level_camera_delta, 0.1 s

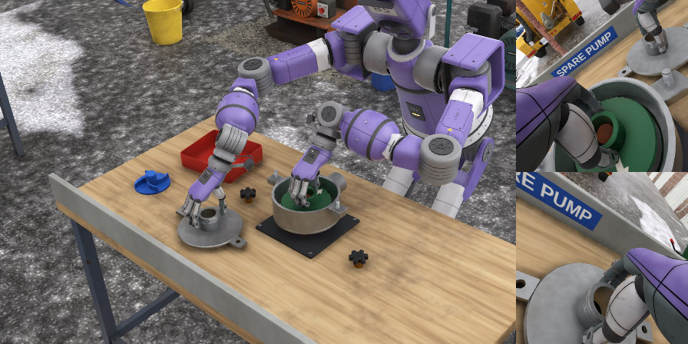R -222 1157 1545, 0 100 0, -82 0 -57, 68, tips 15 5 125, 21 89 126, 4 88 126, -13 88 122. L 40 1100 1539, 0 100 0, 70 0 71, 48, tips 15 -15 124, 21 -79 125, 4 -78 125, -13 -73 121. Base. Camera 1200, -4 55 83, 100 8 0

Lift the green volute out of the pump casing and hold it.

R500500500500500500501t500500500i500500500r500500500 L500500499500500500485t503467491i499521496m501513497r500502500 B500500500
